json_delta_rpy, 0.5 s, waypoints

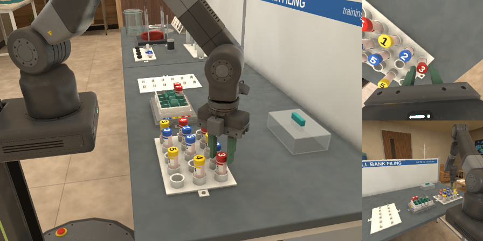R 485 -273 78, 0 0 -100, 71 -70 0, 35. Base. Camera 288 -889 502, 14 88 -46, 98 -18 -3

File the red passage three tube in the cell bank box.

{"arm": {"position": {"x": -0.4, "y": 2.0, "z": -3.5}, "rotation": {"roll": -0.2, "pitch": -0.1, "yaw": 0.0}}, "base": {"forward": 0.1, "left": -0.1, "turn_left": 0.0}}
